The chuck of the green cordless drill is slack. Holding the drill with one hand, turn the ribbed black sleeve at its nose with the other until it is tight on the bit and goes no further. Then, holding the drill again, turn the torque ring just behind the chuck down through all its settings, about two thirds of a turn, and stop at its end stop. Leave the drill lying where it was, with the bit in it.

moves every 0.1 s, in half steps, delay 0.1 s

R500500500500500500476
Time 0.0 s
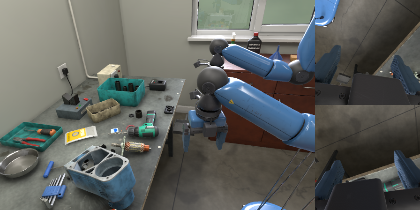C531 R557617463494600500457498410094e633579439 L531611372497600508400498491094e602578338

R498500500500506500500
R494498499498514502500
R486498499497528505500
R477500498498544509500
R469500498496558511500
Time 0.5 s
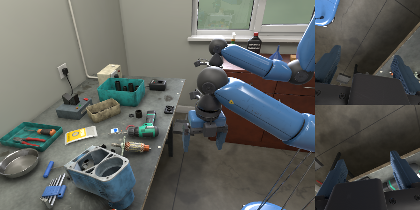C531 R554617463492600500443495418073e633579439 L531611372497600508400498491094e602578338

R465498496492570512500
R463498497488574512500
R463498497486576513500
R461498497484576513500
R461498497484574513500
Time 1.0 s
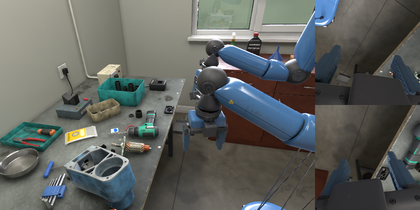C531 R544617462480598500406481473070e630579440 L531611372497600508400498491094e602578338

R463498497482574512500
R463498497480574512500
R463498499478574512500
R463498497476574511500
R463496497474572511500
